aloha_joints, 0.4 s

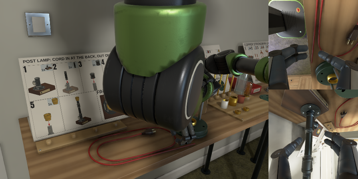R joints 20 -5 88 63 -37 166, 552 -215 158, 41 69 -59, -89 44 -12, 60, tips 0 -39 145, 12 38 146, -12 38 147. L joints -58 -1 81 -37 -58 -113, 343 -91 45, 0 0 -100, 100 -8 0, 24, tips 0 20 128, 12 -20 129, -12 -21 130. Torso joints 817. Base. Camera -97 335 451, 81 -46 -36, -48 -88 5
[-1.013, -0.021, 1.405, -0.652, -1.020, -1.964, 0.19, 0.000, 0.020, 0.128, 0.012, -0.020, 0.129, -0.012, -0.021, 0.130, 0.353, -0.095, 1.528, 1.106, -0.650, 2.902, 0.48, 0.000, -0.039, 0.145, 0.012, 0.038, 0.146, -0.012, 0.038, 0.147, 0.817, 0.000, 0.000, 0.000]

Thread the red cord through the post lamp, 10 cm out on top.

[-1.008, 0.005, 1.247, -0.709, -0.925, -1.857, 0.11, 0.000, 0.013, 0.127, 0.012, -0.013, 0.129, -0.012, -0.015, 0.129, 0.353, -0.095, 1.528, 1.107, -0.650, 2.901, 0.48, 0.000, -0.039, 0.146, 0.012, 0.039, 0.147, -0.012, 0.038, 0.147, 0.817, 0.000, 0.000, 0.000]
